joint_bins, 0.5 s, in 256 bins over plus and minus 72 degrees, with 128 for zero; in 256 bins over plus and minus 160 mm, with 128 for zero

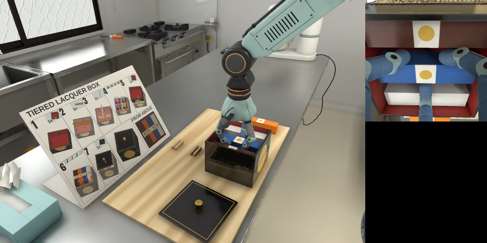R joints 8 11 111 -2 49 36, 402 -69 114, -4 -5 -100, 74 -67 0, 46, tips 0 -31 146, 25 12 145, -30 16 146. Torso joints 193. Base. Camera 317 577 553, 32 -80 -50, -94 -35 -4

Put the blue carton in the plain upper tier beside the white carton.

116 131 126 96 136 160 86 128 127 128 130 130 129 130 127 128 128 128 128 128
